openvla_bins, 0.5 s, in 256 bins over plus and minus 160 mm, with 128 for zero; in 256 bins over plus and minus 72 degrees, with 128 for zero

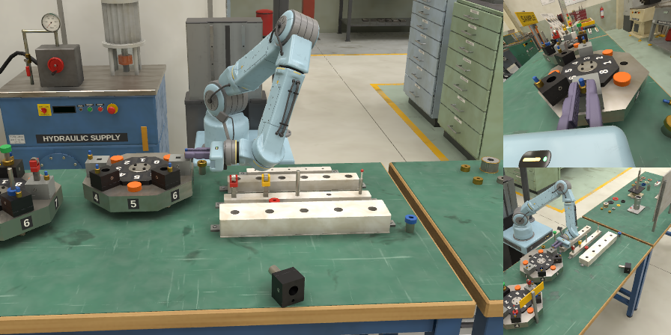R -158 -38 1433, -100 1 -2, -2 -41 91, 11. Base. Camera 655, 0 -92 -40

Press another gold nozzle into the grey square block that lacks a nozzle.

128 127 130 128 128 128 93 128 128 128
